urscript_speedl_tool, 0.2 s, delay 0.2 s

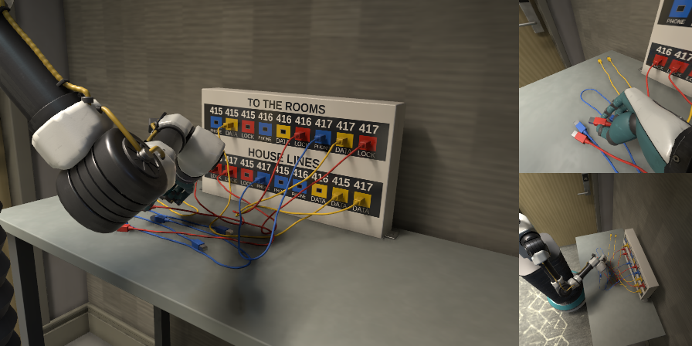R -235 317 888, -63 78 -2, 2 5 100, 4, tips 16 33 124, 16 58 126, 7 44 68, -10 40 60, -21 40 54. Base. Camera 1219, 1 26 97, 100 -3 0

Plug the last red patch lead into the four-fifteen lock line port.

speedl(in_tool([-0.015, 0.013, -0.053, -0.43, -0.10, 0.81]), a=5)
rq_move(255)
set_thumb([0.001, 0.016, -0.005])
set_index([0.001, -0.015, -0.007])
set_middle([0.000, 0.000, -0.009])
set_ring([0.000, 0.002, -0.005])
set_little([-0.002, 0.005, -0.007])
set_base([0.000, 0.000, 0.00])
